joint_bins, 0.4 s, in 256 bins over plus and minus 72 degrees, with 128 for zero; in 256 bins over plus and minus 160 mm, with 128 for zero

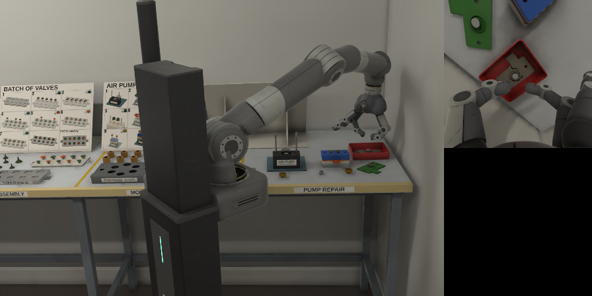R joints 11 60 39 55 -56 89 -106, 776 94 871, -1 8 -100, -17 98 8, 26, tips 0 -26 158, 30 125 157, 0 23 160, -30 125 157. Torso joints 662. Base. Camera -698 -1167 1521, 51 79 -33, 83 -56 -5

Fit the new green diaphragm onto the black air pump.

120 106 101 155 161 106 188 44 128 128 128 128 128 128 128 128 128 128 128 128 127 128 128 128
